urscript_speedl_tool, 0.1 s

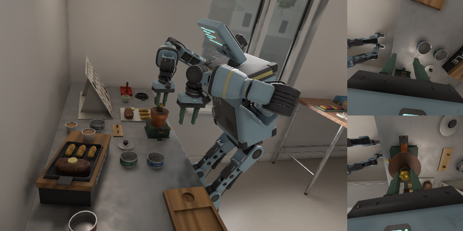R 6 459 1094, -2 100 0, -89 -2 -46, 27. L 126 415 844, -1 100 0, -95 -1 -31, 46. Base. Camera 637, 7 43 90, 99 -16 0

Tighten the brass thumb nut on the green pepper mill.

speedl(in_tool([0.000, 0.000, 0.000, 0.00, 0.00, 0.00]), a=5) # right
rq_move(158) # right
speedl(in_tool([0.000, 0.000, 0.000, 0.00, 0.00, 0.00]), a=5) # left
rq_move(149) # left
set_base([0.000, 0.000, 0.00])
